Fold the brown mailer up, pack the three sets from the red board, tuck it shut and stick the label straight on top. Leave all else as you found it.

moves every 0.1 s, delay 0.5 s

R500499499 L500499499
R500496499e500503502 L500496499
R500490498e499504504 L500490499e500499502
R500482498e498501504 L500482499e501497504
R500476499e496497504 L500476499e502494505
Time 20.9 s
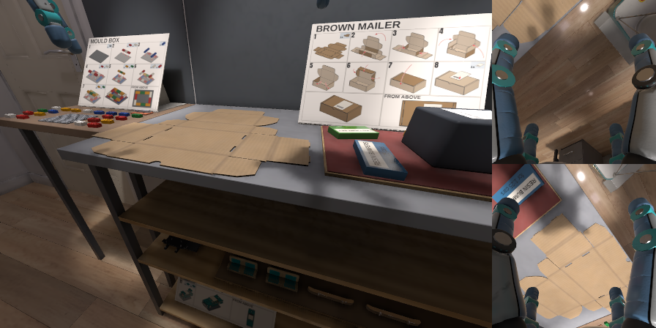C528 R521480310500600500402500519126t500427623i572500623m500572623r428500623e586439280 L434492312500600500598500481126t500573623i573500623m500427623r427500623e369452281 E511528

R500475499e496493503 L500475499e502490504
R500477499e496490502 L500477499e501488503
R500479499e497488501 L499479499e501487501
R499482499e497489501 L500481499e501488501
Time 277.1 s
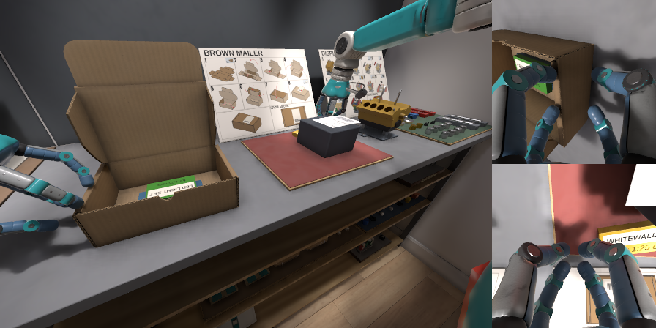C531 R571550411495599511406491533016t500485623i515500623m500514623r485500623e589479336 L436545300555580523474542413051t500532623i532500623m500468623r468500623e390511217 E465531

R489500495497500499500
R488499495498500499500
R487499494498500498500
R487499494497500499500 Lm500500501
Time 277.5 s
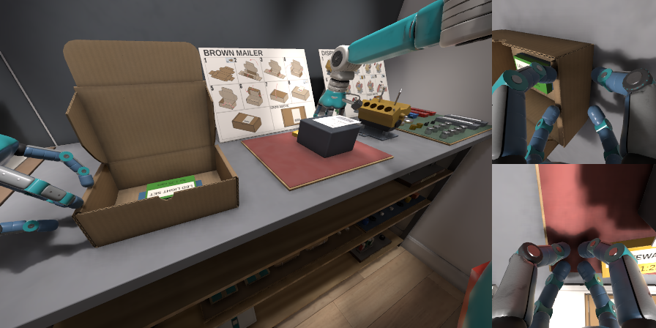C531 R569557410495599509406493533016t500485623i515500623m500514623r485500623e586484336 L436545299555580522474542413051t500532623i532500623m500468623r468500623e390511217 E465531

R486499494497500499500e493497502
R486499494498500499500
R487499494498500499500
R492499496
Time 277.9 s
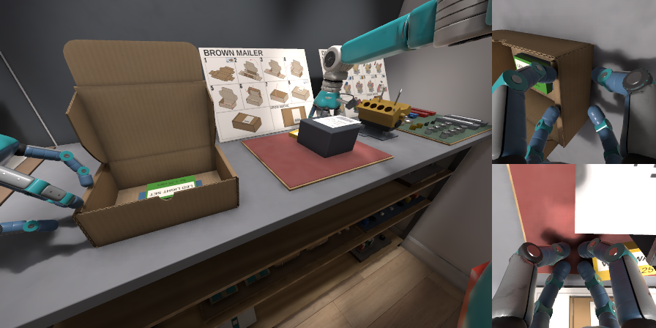C531 R564557408498600506406496533016t500485623i515500623m500514623r485500623e584484337 L436545299555580522474542413051t500532623i532500623m500468623r468500623e390511217 E465531

hold
hold
hold
hold
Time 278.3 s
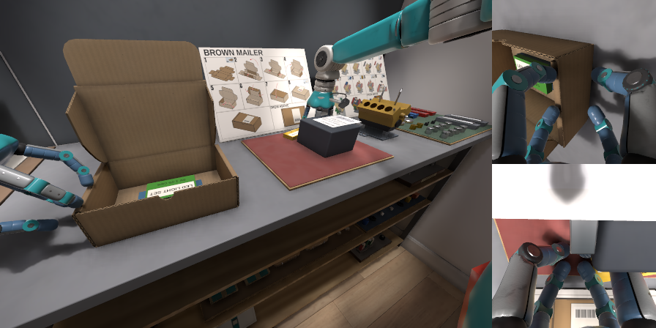C531 R558557405499600502406498533016t500485623i515500623m500514623r485500623e582483338 L436544299555580522474542413051t500532623i532500623m500468623r468500623e390511217 E465531

R492499496499500500500 Li495500500
R485499492 Lm500501500
R481499491499500499500
R482499491
R481499491499500500500
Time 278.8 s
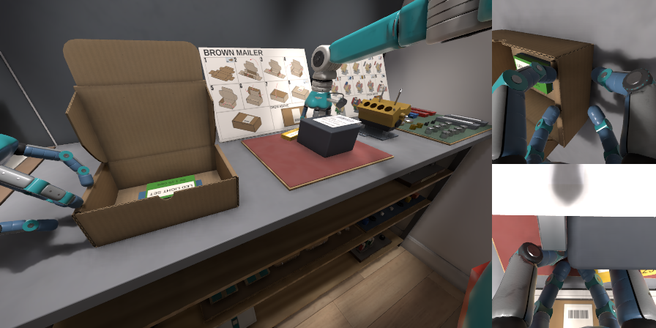C531 R557557405499600502406499533016t500485623i515500623m500514623r485500623e582483338 L436544299555580522474542413051t500532623i532500623m500468623r468500623e390511217 E465531

R481499492
R481499492
R482499491
R483499492
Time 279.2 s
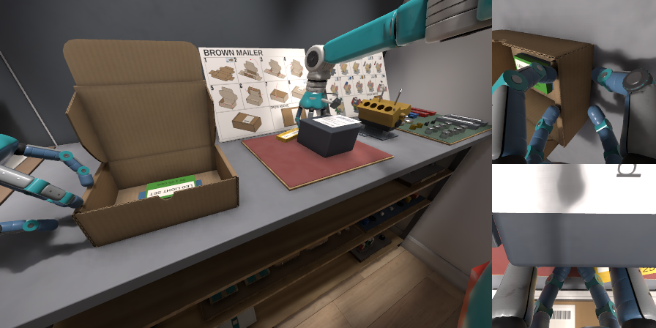C531 R550557401500600500406500533016t500485623i515500623m500514623r485500623e581482338 L436544299555580522474542413051t500532623i532500623m500468623r468500623e390511217 E465531

R484499493
R487499494 Lm500501499
R491499495e496497502
R495499497
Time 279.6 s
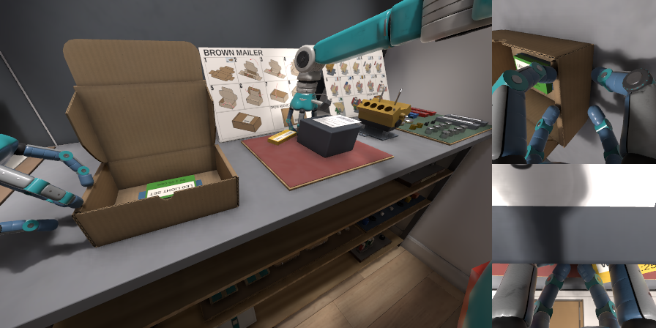C531 R542557397500600500406500533016t500485623i515500623m500514623r485500623e580482339 L436544299555580522473542413051t500532623i532500623m500468623r468500623e390511217 E465531

hold
Lm500499501
hold
R500497500
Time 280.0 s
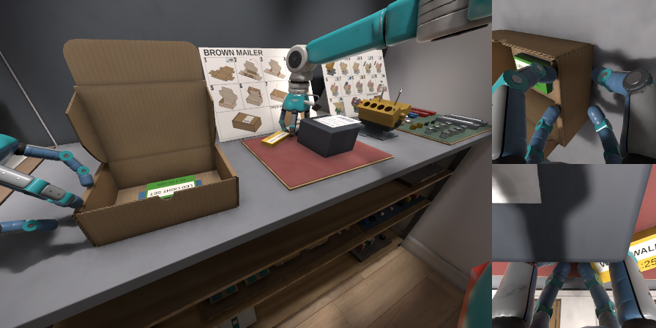C531 R537557395500600500406500533016t500485623i515500623m500514623r485500623e578482339 L436544299555580522473542413051t500532623i532500623m500468623r468500623e390511217 E465531

R501488500
R501476501
R499469499500499500500
R495468496500497500500t500496500i504500500m500505500r495500500
R492477494500493500500t500487500i512500500m500513500r487500500
R491489493500490500500t500480500i520500500m500521500r479500500
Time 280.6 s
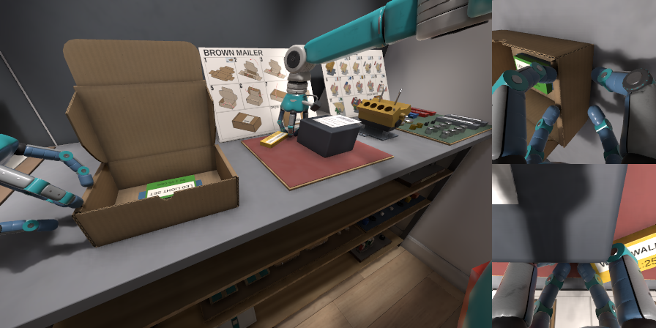C531 R536556395500600500406500533016t500485623i515500623m500514623r485500623e578480339 L436544299555580522473542413051t500532623i532500623m500468623r468500623e390511217 E465531

R489496492500488500500t500475500i525500500m500525501r475500500
R489498492500487500500t500474500i528500500m500527500r473500500
R489499491499486500500t500474500i528500500m500528500r472500500
R489499491499486500500i520500500
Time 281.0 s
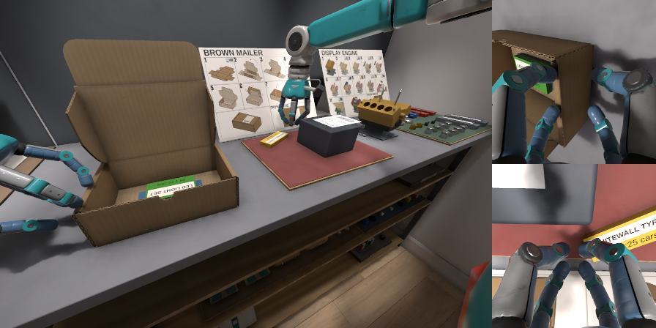C531 R535545394500600500405500531017t500484623i516500623m500515623r485500623e580476339 L436544299555580522473542413051t500532623i532500623m500468623r468500623e390511217 E465531

R489498492500487500500
R489498492500487500500
R489498491500487500500
R489499492500487500500e496497501
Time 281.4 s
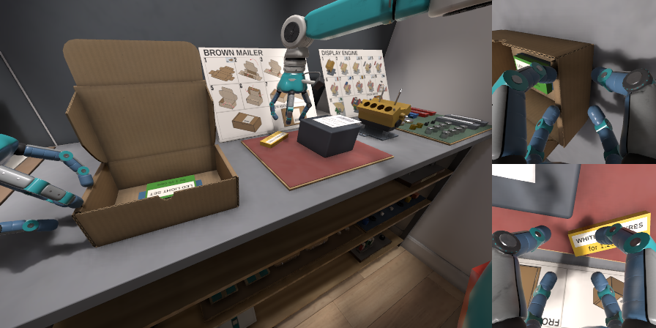C531 R531542391500600500401500515071t500457624i541500623m500541624r459500624e580474339 L436544299555580522474542413051t500532623i532500623m500468623r468500623e390511217 E465531

R489498492500487500500
R490498492500488500500
R494499495500492500500
hold
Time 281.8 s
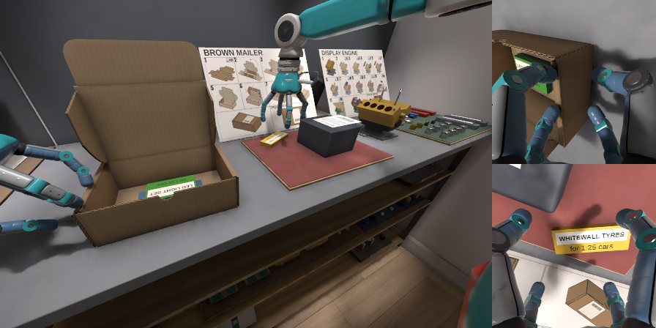C531 R526542387500600500400500492107t500439624i560500624m500560623r440500624e579475339 L436544299555580522474542413051t500532623i532500623m500468623r468500623e390511217 E465531

hold
hold
R500507499500506500500t500506500i496500500m500495500r504500500
R499516498500511500500
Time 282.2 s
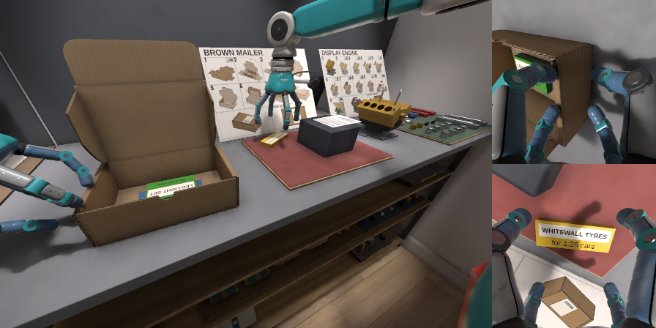C531 R521542383500600500404500474108t500439624i561500624m500561623r439500624e578474340 L436544299555580522474542413051t500532623i532500623m500468623r468500623e390511217 E465531

R499522498500509500500i496500500m500495500
R499521499i496500500m500495500r504500500
R500518499i496500500r504500500
R501516500t500501500r504500500 Lm500499500
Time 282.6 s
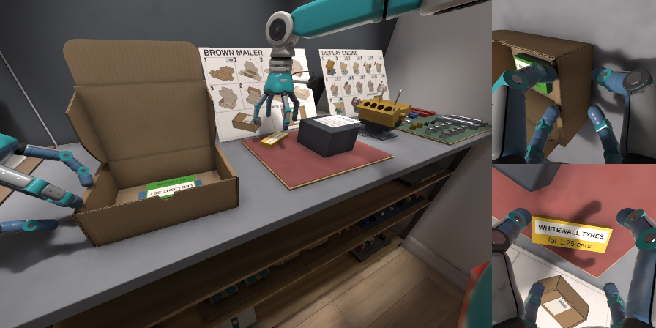C531 R521542383500600500404500474107t500439624i561500624m500561623r439500624e577474340 L436544299555580522474542413051t500532623i532500623m500468623r468500623e390511217 E465531

R501513500i501500500m500499500r499500500
R500510500t500505500i490500500m500489500r509500500
R500505499t500502500i499500500m500499500r501500500
Rt500506500i491500500m500492500r510500500 Lm500501500
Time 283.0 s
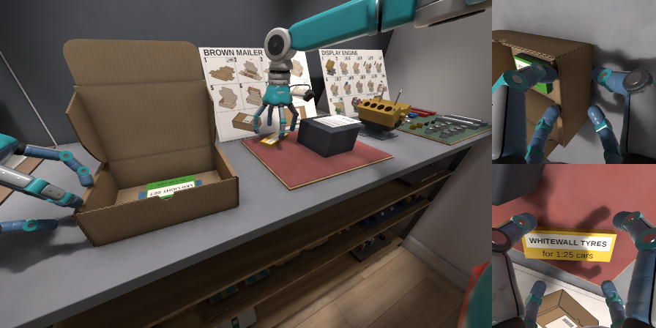C531 R520550383500600500401500484096t500445624i556500623m500555623r443500624e576478340 L436544299555580522474542413051t500532623i532500623m500468623r468500623e390511217 E465531

Rt500499500i503500500m500505500r497500500
Rm500505500
Rt500501500i497500500m500496500r503500500
Rt500505500i496500500m500496500r504500500
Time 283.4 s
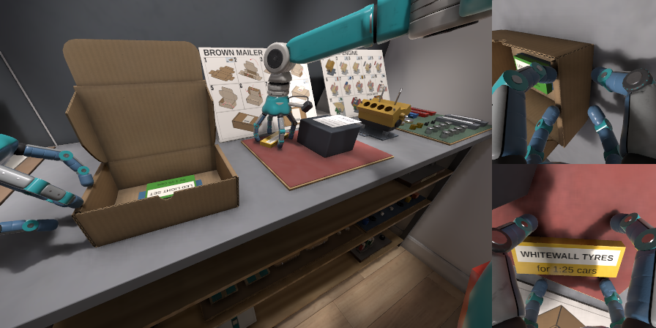C531 R520557383500600500401500483087t500448624i550500624m500548623r449500624e575482340 L436544299555580522474542413052t500532623i532500623m500467623r468500623e390511217 E465531

hold
Rt500504500i496500500m500495500r504500500
Ri496500500r504500500
Rt500502500i496500500m500495500r504500500
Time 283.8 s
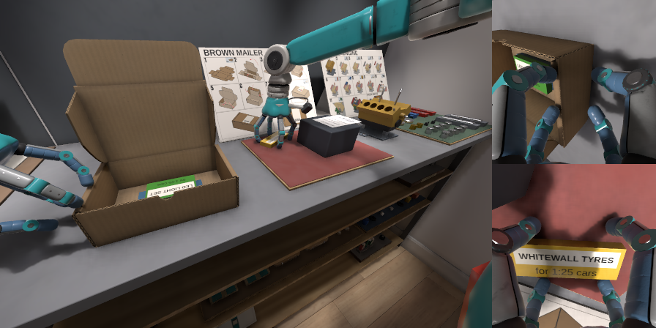C531 R521557383500600500401500483089t500448624i551500624m500551623r449500624e575481340 L436544299555580522474542413051t500532623i532500623m500468623r468500623e390511218 E465531

Rt500504500i495500500m500495500r505500500
Rt500505500i495500500m500495500
Rt500505500i495500500m500495500r505500500
Rt500505500i495500500m500495500r505500500
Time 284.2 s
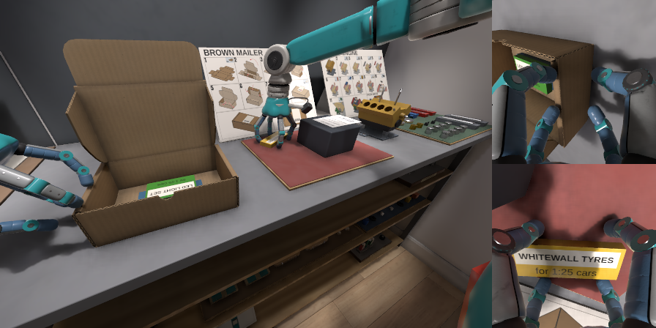C531 R520557383500600500401500483079t500453624i547500624m500546623r453500624e575481340 L436544299555580522474542413051t500532623i532500623m500468623r468500623e390511218 E465531

Rt500506500i494500500m500495500r505500500
Rt500506500i494500500m500495500r506500500
Rt500506500i494500500m500494500r506500500
Rt500501499i499500499m500499499r506500499
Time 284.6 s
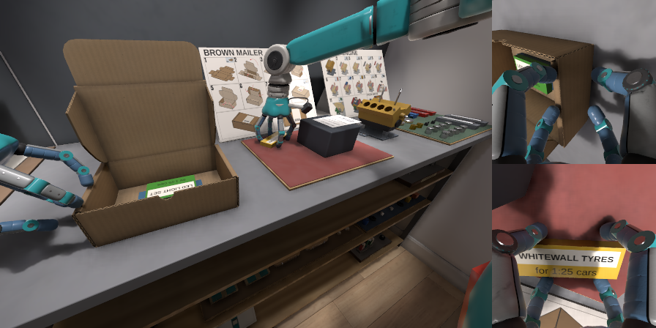C531 R521557383500600500401500483068t500458624i541500624m500540623r458500624e575481340 L436544299555580522474542413051t500532623i532500623m500468623r468500623e390511218 E465531

Rt500508497i489500497m500489497r510500497
Rt500515495i479500493m500479493r520500494
Rt500521493i471500489m500472489r527500490
R500499500
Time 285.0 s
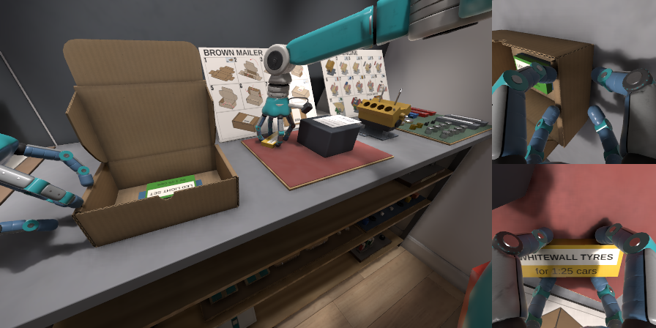C531 R520557383500600500401500483057t500465624i536500624m500536624r463500624e575481340 L436544299555580522474542413051t500532623i532500623m500468623r468500623e390511218 E465531

hold
Ri474500490 Lm500501500
Rm500474490
hold
hold
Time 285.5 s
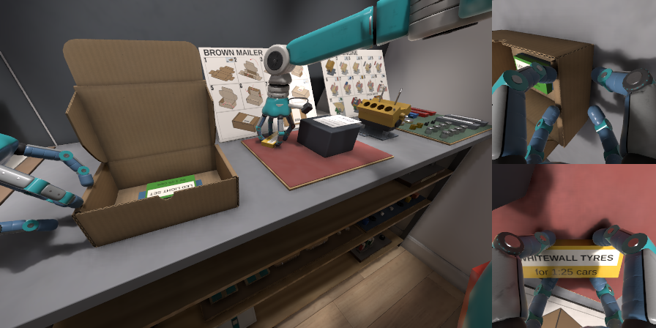C531 R521557383500600500401500483053t500467623i533500623m500534622r466500623e575482340 L436544299555580522473542413051t500532623i532500623m500468623r468500623e390511217 E465531

R500488500
R500475500
R500460500
R500452499e507476500
R500447500e505473500
R500451500e504477499
R500469500e502486499
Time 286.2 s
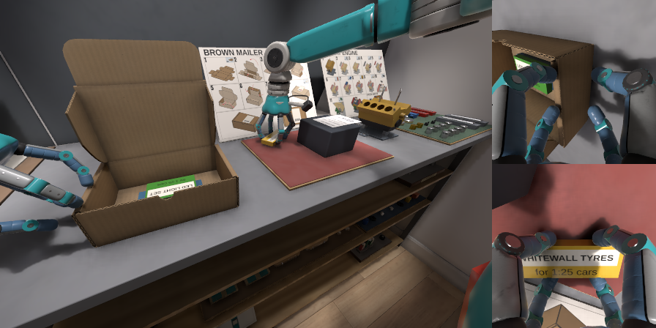C531 R520552383500600500401500483053t500467623i533500623m500534622r466500623e576479340 L436544299555580522473542413051t500532623i532500623m500468623r468500623e390511217 E465531

R500489499 Lm500502499
hold
hold
Li496500500m500500501
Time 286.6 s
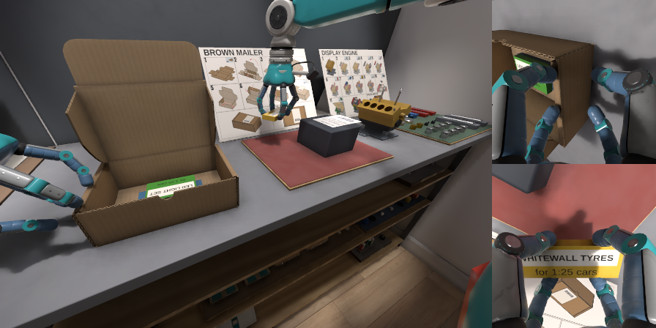C531 R520532383500600500401500483053t500467623i533500623m500534622r466500623e579469340 L436544299555580522473542413051t500532623i532500623m500468623r468500623e390511218 E465531

R500499497500501500500 Lm500499501
R497499479500505500500
R494499459500510500500
R493499448500512500500 Lm500498500
R493500447500512500500
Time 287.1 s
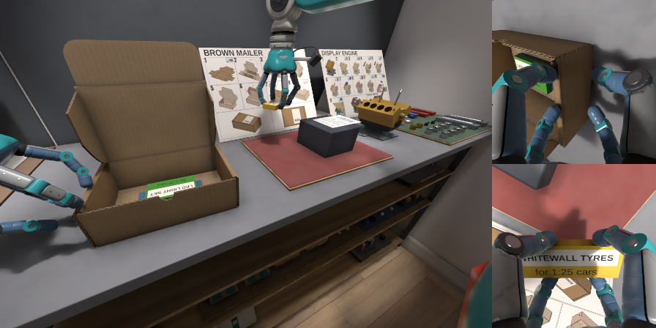C531 R520529383500600500401500483053t500467623i533500623m500534622r466500623e579468340 L436545299555580522473542413050t500532623i532500623m500469623r468500623e390511217 E465531

R492500447499512500500
R492500447499512500500
R492499447500512500500
R492499448500513500500
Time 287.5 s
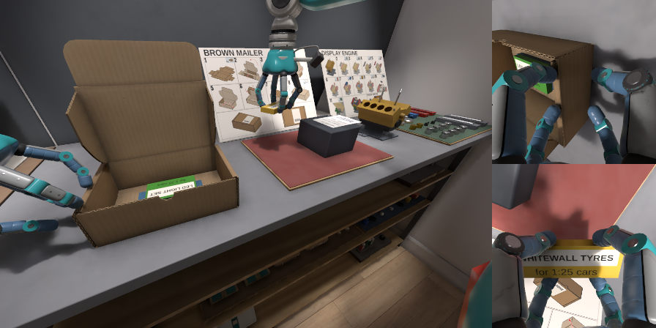C531 R518529368500600500400500495053t500467623i533500623m500534622r466500623e584466338 L436545299555580522474542413050t500532623i532500623m500469623r468500623e390511217 E465531

R490499449499513500500e492498503 Le501502501
R487500449499512500500 Lm500501500
R479500453500510500500
R470501459500508500500
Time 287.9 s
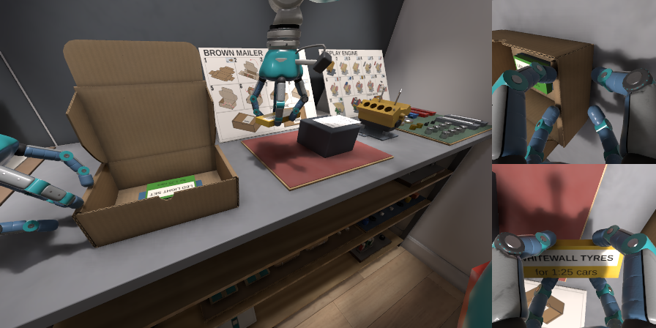C531 R515530345500600500401500513053t500467623i533500623m500534622r466500623e587466337 L436545299555580522474542413051t500532623i532500623m500467623r468500623e390511217 E465531

R460501469499505500500
R453501478499503500500
R450501484
R449501487
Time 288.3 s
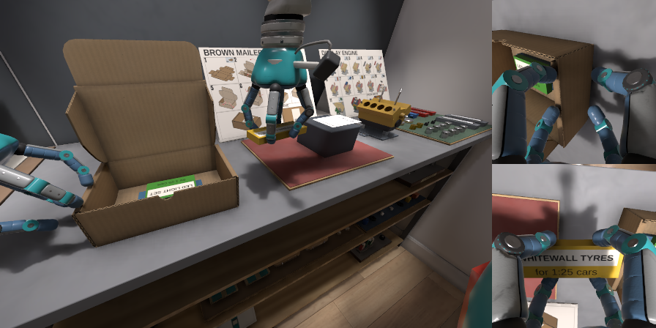C531 R510530324500600500405500530053t500467623i533500623m500534622r466500623e580466339 L436544299555580522474542413051t500532623i532500623m500468623r468500623e390511218 E465531

R448502491e447505493
R449503495e451504490
R452508506e459505489
R459515517
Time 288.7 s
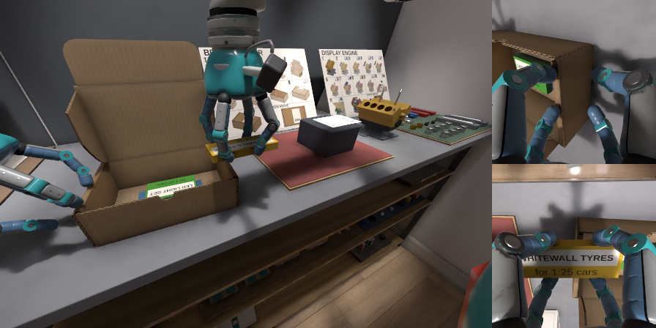C531 R491531313501600500406501535053t500467623i533500623m500534622r466500623e557471342 L436544299555580522473542413051t500532623i532500623m500468623r468500623e390511218 E465531

R474524515
R490530508
R498530503
R500526501
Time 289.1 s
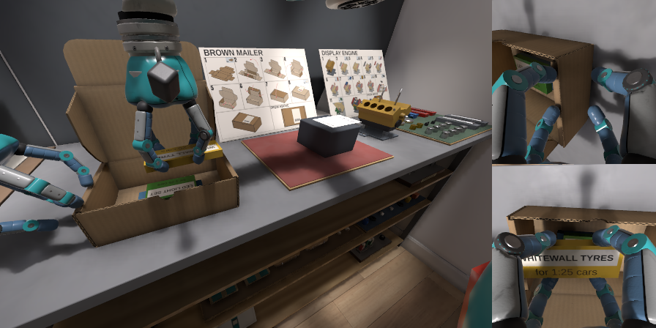C531 R469533312501600499406501535053t500467623i533500623m500534622r466500623e536473338 L436545299555580522474542413051t500532623i532500623m500468623r468500623e390511218 E465531

R500519500
R501512500 Lm500500501
R501505500 Li495500500
R501501500
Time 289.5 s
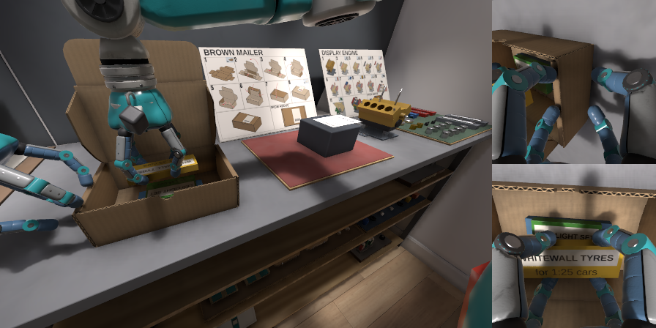C531 R461545316501600499406501535053t500467623i533500623m500534622r466500623e531480335 L436544299555580522474542413051t500532623i532500623m500468623r468500623e390511217 E465531

Lm500499500
hold
Rt500514496i480501494m501480494r520501494
Rt500505499i493500499m500493499r507500499
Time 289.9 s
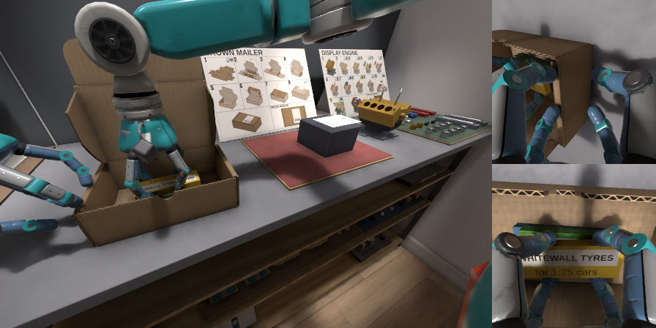C531 R461551316500600499406501535053t500467623i533500623m500534622r466500623e531484334 L436544299555580522473542413051t500532623i532500623m500468623r468500623e390511217 E465531

Rt500499500i501500500m500501500r499500500
Rt500498500i502500500m500502500r498500500
Rt500497500i503500500m500503500r497500500 Lm500501500
Rt500497500i504500500m500504500r496500500
Rt500493500i507500500m500508500r492500500
Rt500493500m500509500r492500500
Rt500496500m500508500r493500500 Li495500499
Ri501500500m500506500r495500500
Rr499500500
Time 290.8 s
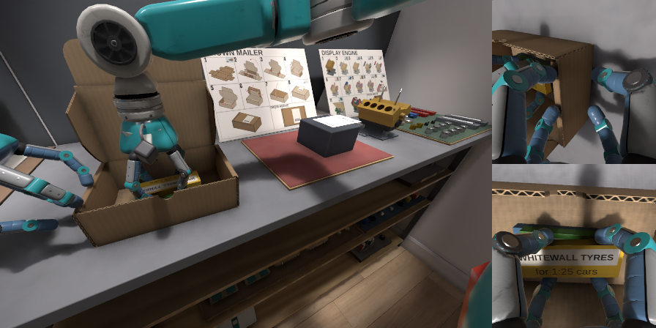C531 R462551316500600499406500535059t500464623i537500623m500536623r463500623e531484335 L436544299555580522474542413051t500532623i532500623m500468623r468500623e390511218 E465531

Rm500503501r502500500
Rr503500500
Rm500498501 Li495500500
Rm500496500
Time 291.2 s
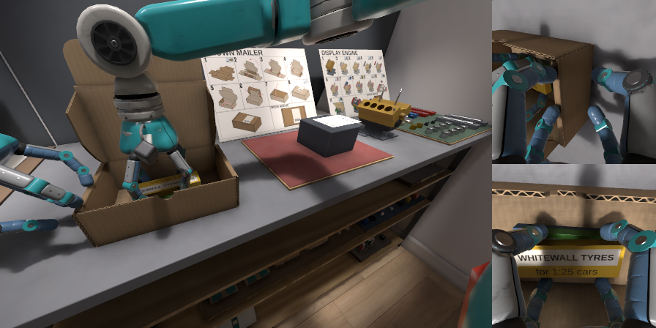C531 R462551316500600499406500535074t500457623i543500623m500545622r454500623e531484335 L436544299555580522474542413051t500532623i532500623m500468623r468500623e390511218 E465531

R501495499m500495500
R504478500
R506458501501500501500t500504500i496500500m500496500r504500500 L500505499
R507448502503501502500t500512500i488500500m500489500r512500500
R508447503505501502500t500512500i488500500m500488500r512500500e508467505
R507448505506501502500t500505500i492500500m500491500r508500500e509467504 L500506499
R507448506506502502500t500508498i489500497m500488497r511500497e509467503
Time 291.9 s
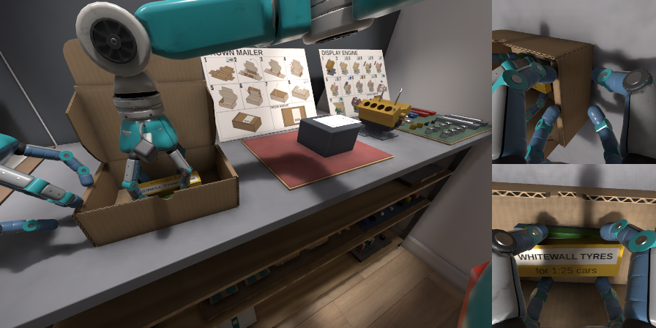C531 R462548316500600499406501535072t500457623i543500623m500543623r457500623e532482335 L436544299555580522474542413051t500532623i532500623m500468623r468500623e390511217 E465531

R507448506506502502500t500503500i497500500m500496500r503500500
R507447506506502503500t500507498i491500498m500491497r508500498 L501507499
R507448505506502503500t500514495i481500493m500481492r519500493
R507452505506502502500t500499501i502500501m500502501r499500501 Lm500501500
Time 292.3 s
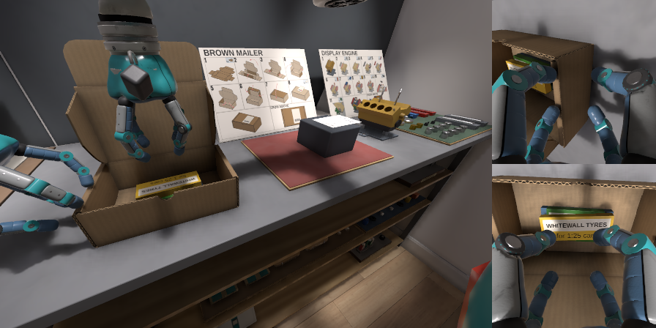C531 R465526318497600506407495536050t500468623i532500623m500532623r467500623e536469338 L436545300555580522473543414051t500532623i532500623m500468623r468500623e390511217 E465531

R505470504504501501500
R502489502
hold
R499499500
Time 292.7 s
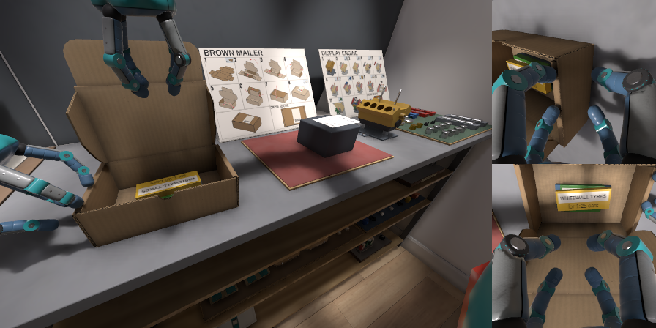C531 R468504321493599515408488538029t500478621i520500620m500520620r478500620e540456338 L436545300556580523474543414051t500532623i532500623m500468623r468500623e390511218 E465531

Li494500500
hold
R497496508501500501500
R492491521504500502500
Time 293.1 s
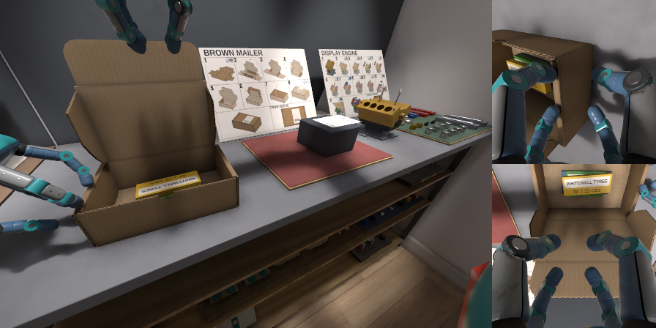C531 R470496322492598519409485538041t500472623i528500623m500527623r473500623e541451337 L436545300556580523474543414051t500532623i532500623m500468623r468500623e390511217 E465531

R488488531506500502500
R486488534507500502500
R489499528507500502500 Li494500501
R494518517506500502500 Lm500502500
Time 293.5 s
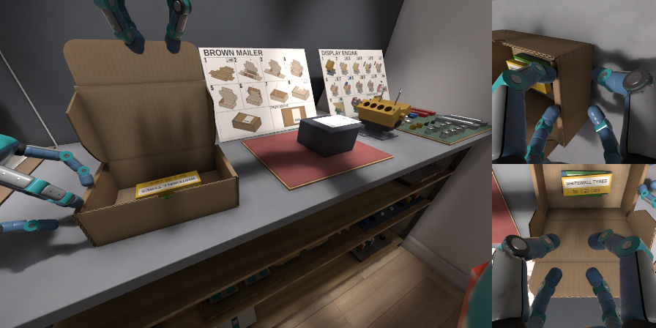C531 R469496323492598520409485538042t500472623i528500623m500528623r472500623e541451337 L436545300556580523474543414051t500532623i532500623m500468623r468500623e390511217 E465531

R497530510506500503500e501512503
R497531507507500503500
R498525505509500504500
R499519503511500504500
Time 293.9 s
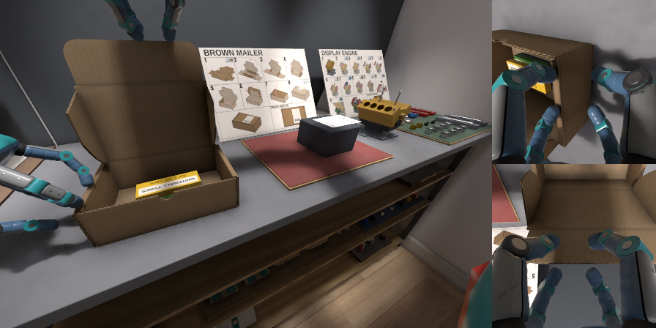C531 R463492336489595529409478536042t500472623i528500623m500528623r472500623e540450337 L436545300556580523474543414051t500532623i532500623m500468623r468500623e390511217 E465531

R500511502514500505500 L501507498i493500500
R500504500515500506500
R501499499516500506500
R501498499517500506500
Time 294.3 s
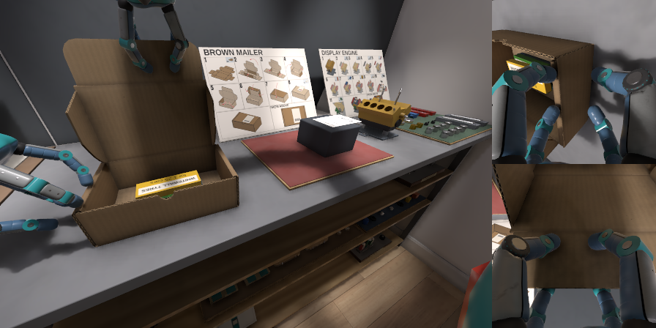C531 R462504339485591538411471534042t500472623i528500623m500528623r472500623e541456338 L436544300556580522474543413051t500532623i533500623m500468623r468500623e390511218 E465531

R501499499517500506500
R500499498516500506500 L501507499i493500499
R500499498516500507500i497500500
R500499499517500507500 Lm500501500
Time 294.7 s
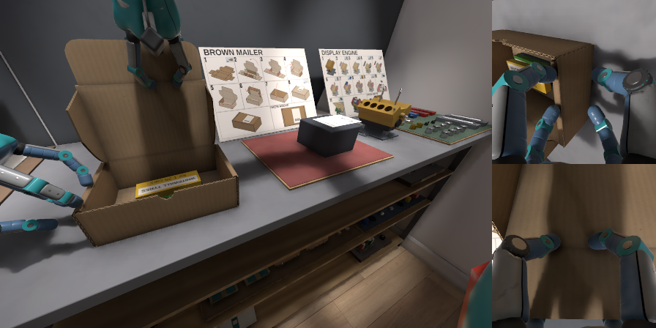C531 R462507340478579557414457526042t500472623i529500623m500528623r472500623e541457338 L436544300556580523474543413051t500532623i532500623m500468623r468500623e390511217 E465531

R500499499518501507500i496500499e488503497
R500500498518501507500i495500499
R501500498519501507500i494500499
R501501499519501507500i493500499 Lm500500499
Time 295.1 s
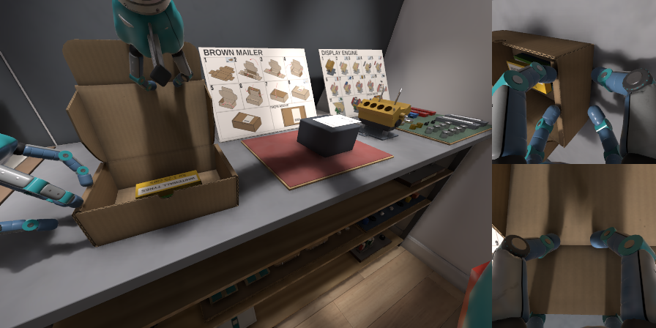C531 R462507340470561573418444514043t500472623i531500624m500529623r472500623e538458338 L436544300556580523474543413050t500532623i532500623m500469623r468500623e390511218 E465531

R501502499519501508500 Lm500499500
R501502498519501508500i492500499
R501502498518501506500m500499500e481508492
R500503497515500505500e470486483 Le501502499
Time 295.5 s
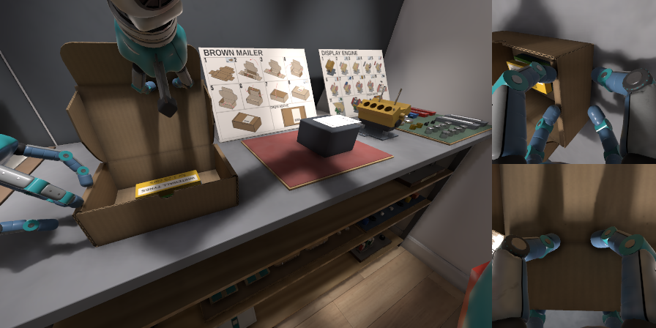C531 R462506339466541584424436500043t500472623i532500623m500529623r471500623e535459337 L436544300556580523474543414050t500532623i532500623m500469623r468500623e390511217 E465531

R500502497513500505500r501500500e454462468
R500499499511501504500m500498499e457464466
R500498502r502500500e477482479
R501498503502501501500 Lm500499501
